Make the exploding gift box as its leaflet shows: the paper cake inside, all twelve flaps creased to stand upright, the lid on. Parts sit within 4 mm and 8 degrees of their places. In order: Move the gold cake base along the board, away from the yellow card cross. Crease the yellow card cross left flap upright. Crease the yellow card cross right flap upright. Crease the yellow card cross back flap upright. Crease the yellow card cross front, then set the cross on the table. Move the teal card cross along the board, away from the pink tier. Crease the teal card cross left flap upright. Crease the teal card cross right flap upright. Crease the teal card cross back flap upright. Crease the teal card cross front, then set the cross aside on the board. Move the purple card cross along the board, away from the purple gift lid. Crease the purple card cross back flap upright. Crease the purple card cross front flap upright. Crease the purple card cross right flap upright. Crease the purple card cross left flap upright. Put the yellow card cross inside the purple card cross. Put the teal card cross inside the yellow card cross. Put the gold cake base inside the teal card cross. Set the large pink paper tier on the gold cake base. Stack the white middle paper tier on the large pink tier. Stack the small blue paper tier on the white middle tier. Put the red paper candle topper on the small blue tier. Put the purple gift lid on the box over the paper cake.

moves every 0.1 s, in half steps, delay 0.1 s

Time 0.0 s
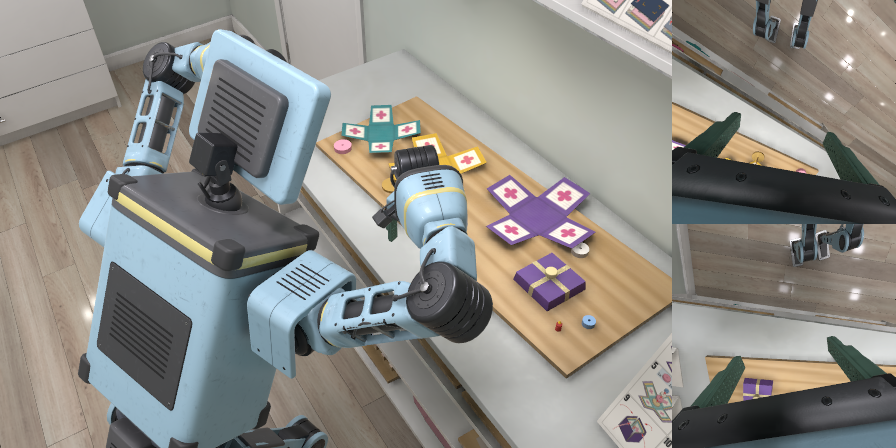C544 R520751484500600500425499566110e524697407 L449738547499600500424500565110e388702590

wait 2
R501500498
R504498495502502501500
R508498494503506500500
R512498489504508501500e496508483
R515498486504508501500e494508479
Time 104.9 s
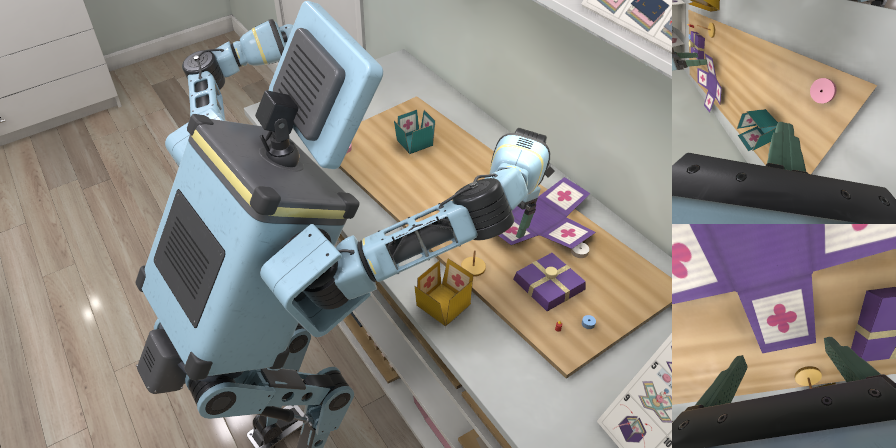C544 R577801548481597487558500419103e551730489 L483778658544577453448564557000e387748659

R506540496
R503540497
R502534501
R499530502
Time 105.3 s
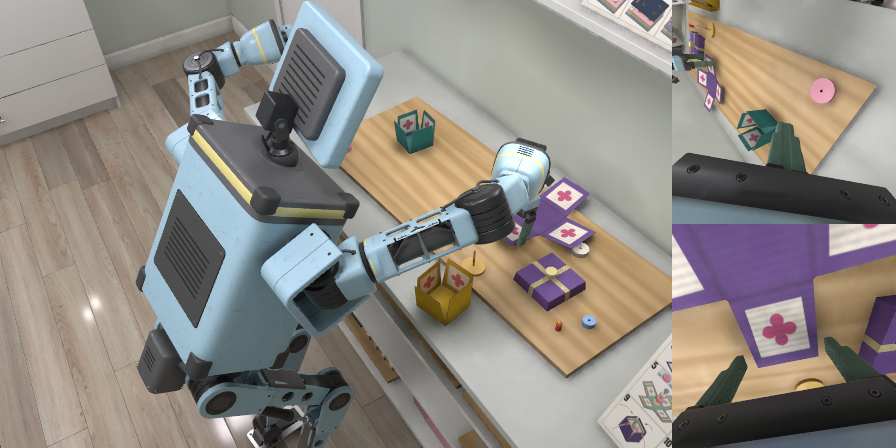C544 R578808547481597487558500418103e552734489 L483778658544577453448564557000e387748659

R500518500
hold
hold
R500500500500500500496
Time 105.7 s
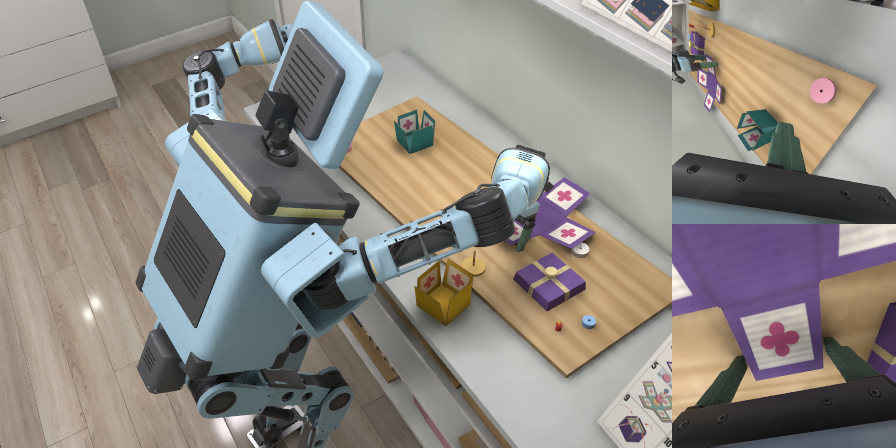C544 R578812547482597487558500418103e553736489 L483778658544577453448564557000e387748659

hold
hold
R500500500500500500496
hold
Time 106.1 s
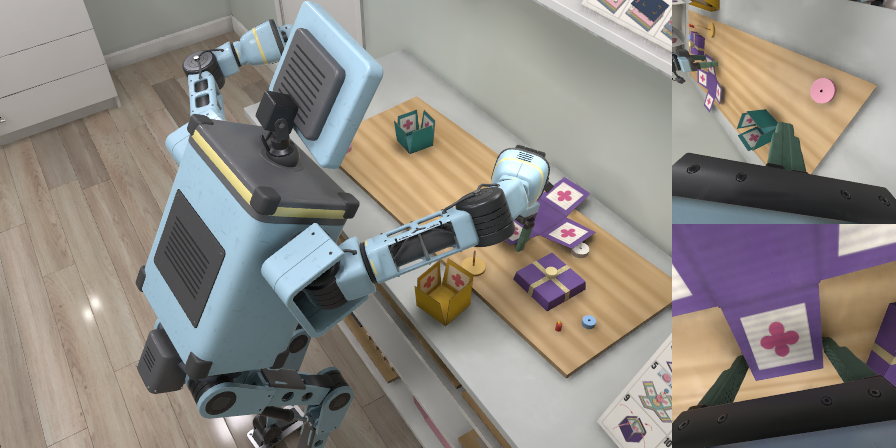C544 R578812547482597487558500418095e553736489 L483778658544577453448564557000e387748659

R500500500500500500496
hold
R500500500500500500496
hold
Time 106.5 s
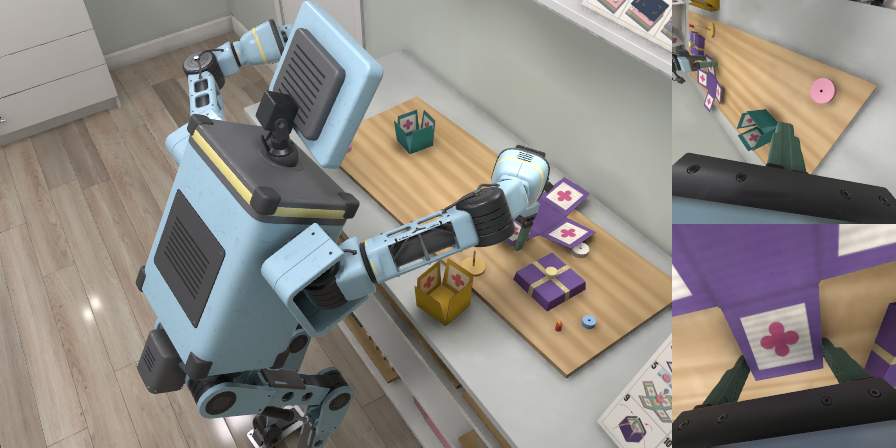C544 R578812547482597487558500418088e553736489 L483778658544577453448564557000e387748659

R500500500500500500496
hold
R500500500500500500496
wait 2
R499478502 L513512482498502499510
R495456502 L527526464498506499500
R475454506500498500500 L540536446496510498500
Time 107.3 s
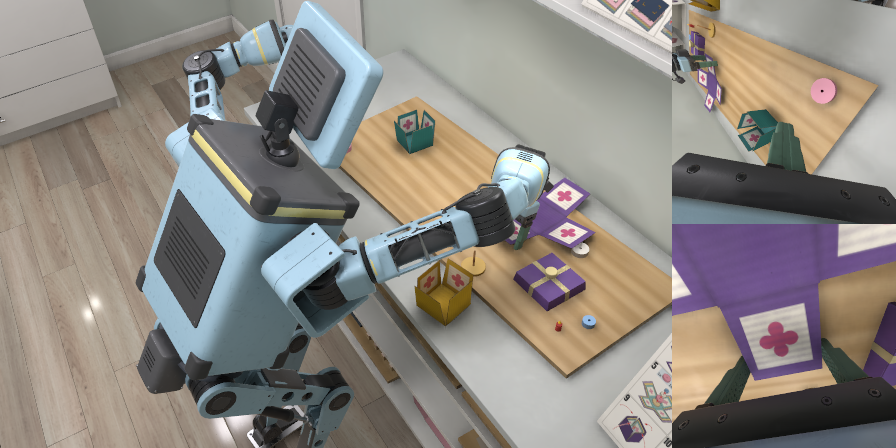C544 R578811547481597487558500418088e552735489 L484779657544577453449564557000e388748659

R453468512500492500500e492466494 L549542436495510496505
R446484513500482500500e492472499 L551546431495510496500
R449494510500470500500e495484502 L551546431497510497506
R459502503500452500500e496490500 L551546431497512497500
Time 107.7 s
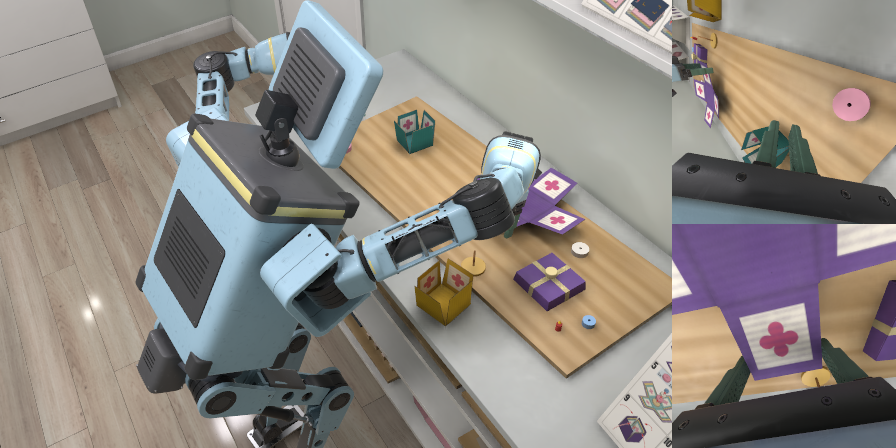C544 R570803549483598486563500422088e551729488 L493787644541574447454567558015e395750660

R468500499500438500500e496490505 L549544435495512498503
R471500500499432502500e496492505 L544538443495508498500
R473500505500430500500e496494509 L533530456497506497500
R474500514500430500500e495496511 L517516477
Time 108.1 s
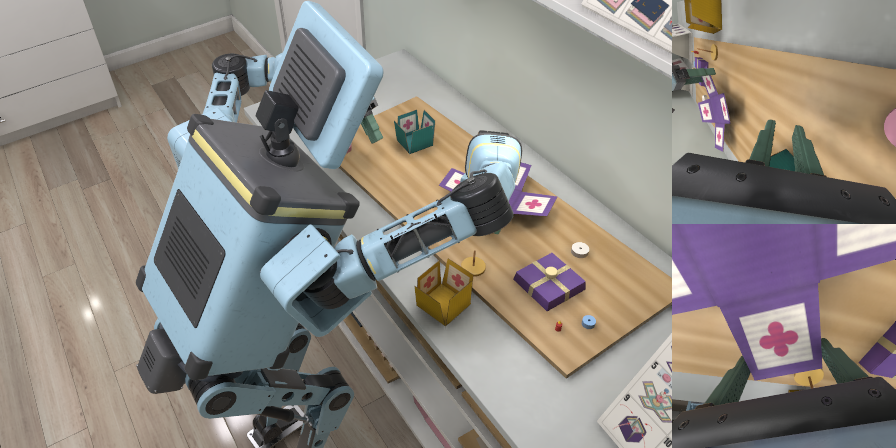C544 R562803550490597480589500455088e550727489 L504797630538572442460570560024e406753661

R475500522500430500500e494498517
R475500530500432500500e492498527 L500498500
R476500538500432500500e490500531
R477500540502432501500e490500531
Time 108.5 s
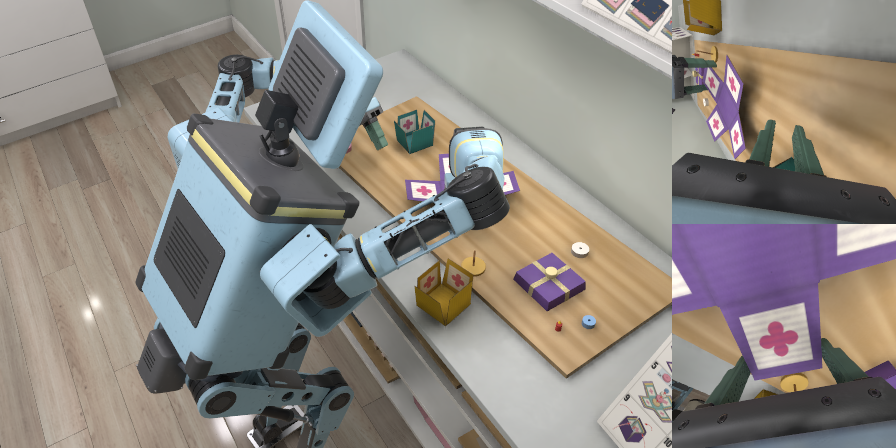C544 R557803554501597477600500507088e549726493 L506799627538571441462570560024e409753661

R473500540502436501500
R457500542500454500500
R445506543500474500500
R455522532500488500500
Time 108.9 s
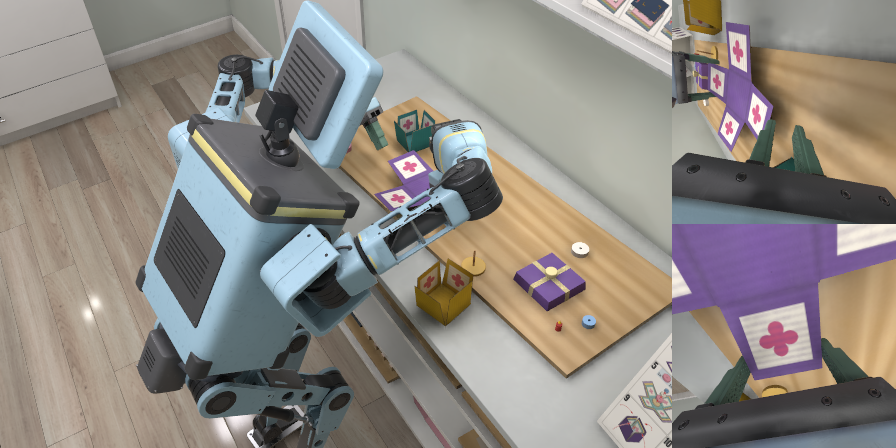C544 R550803563511597480587500549088e546726500 L506799627538571441462570560024e409753661

R473538516
R491540505
R499532502
R500518500
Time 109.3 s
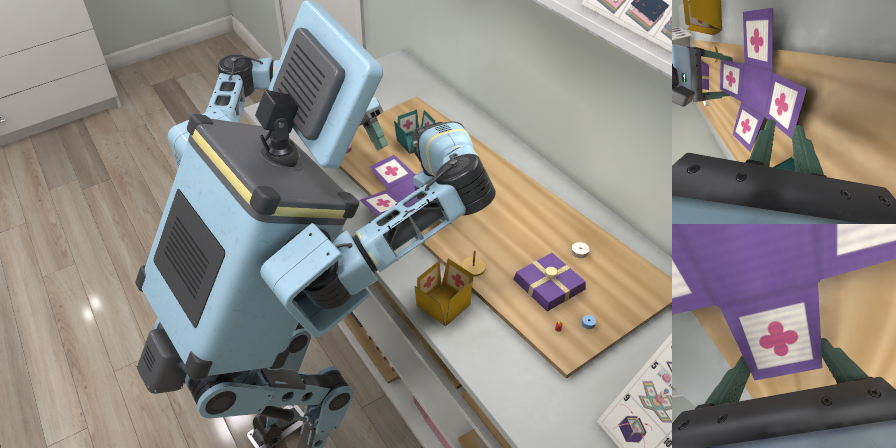C544 R543810568512597481584500554088e545730506 L506799627538571441462570560024e409753661

R500506500500500500515
hold
hold
hold
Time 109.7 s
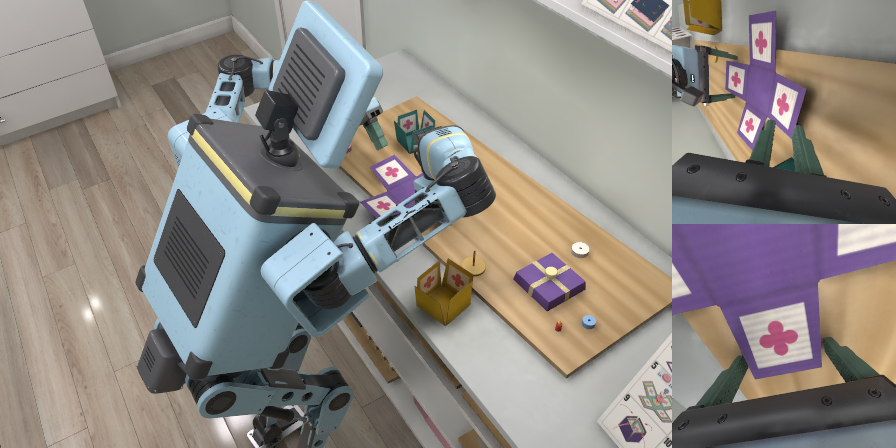C544 R543812568512597481584500554103e545731507 L506799627538571441462570560024e409753661

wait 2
R500474500
R502450501502496501489
R513446506510478502500e502468472
R526456514520458505471
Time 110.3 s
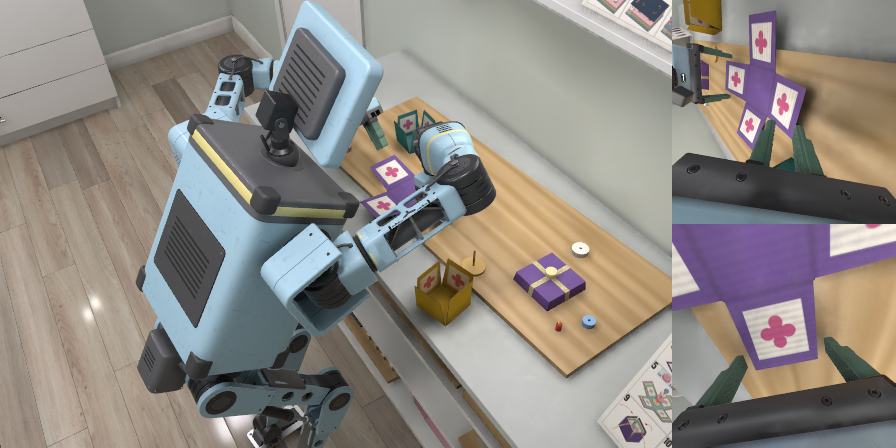C544 R544807568512598482584500555103e545728505 L506799627538571441462570560024e409753661

R541466521531438505500
R548476526537424506477
R549478527539418507500
R547478528539420507476 L500502500
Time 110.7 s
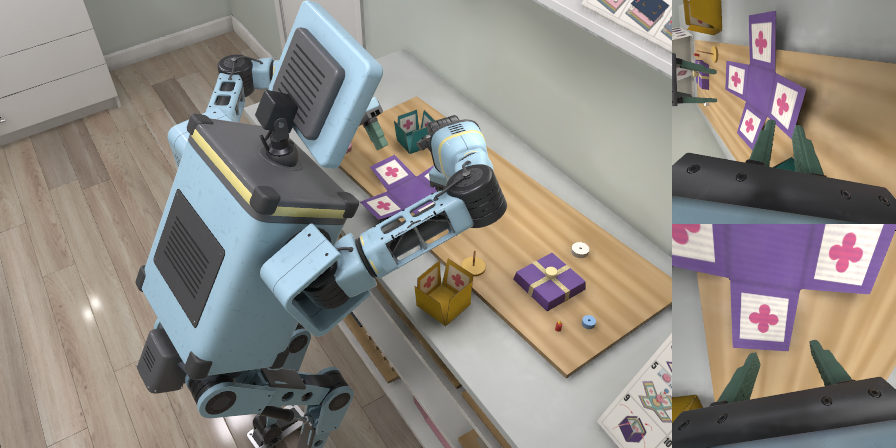C544 R551799572511599507554488584060e550728493 L506799627538571441462570560024e409753661

R545478527539422507500e529584445 L501516494
R543476526537422506476e524614462 L501532487
R544478520535424505500e512612483 L504542482500502500500
R540478518535428505500e502590510 L505542480
